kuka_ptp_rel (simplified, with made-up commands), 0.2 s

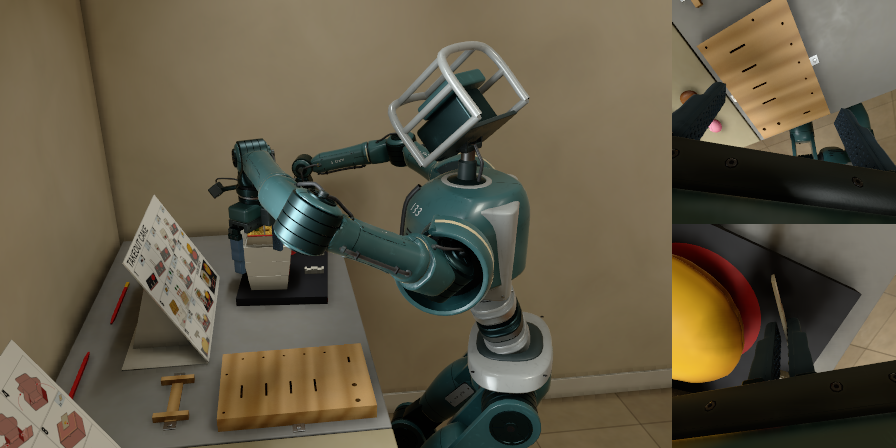R joints 98 55 -114 65 -78 77 -135, 534 -455 63, 0 1 -100, -62 -78 -1, 9. L joints 132 42 -111 103 -58 92 38, 418 187 289, 0 0 -100, -30 -95 1, 110. Torso joints 341. Base. Camera -46 1266 836, 25 -89 -38, -96 -26 -2

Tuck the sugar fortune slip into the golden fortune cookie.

R: PTP_REL {A1 -0.05, A2 -0.26, A3 0.09, A4 -0.76, A5 0.16, A6 0.19, A7 -0.50}
R: GRIP(9.6)
